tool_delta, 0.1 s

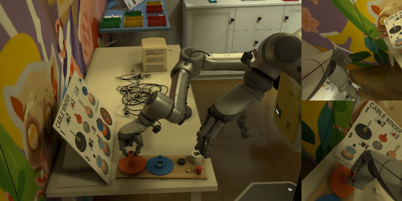R -100 774 940, 0 100 0, -100 0 5, 6, tips 16 34 134, 17 64 135, 7 48 69, -11 45 61. L 155 471 616, -1 100 0, 90 0 43, 104, tips 9 10 133, 25 -112 135, 6 -113 135, -11 -113 131. Base. Camera 838, -2 50 86, 100 3 0

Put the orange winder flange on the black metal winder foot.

R500499469500500500494t502522493i503480493m500501498r500502499 L500500500500500500500 B500500500
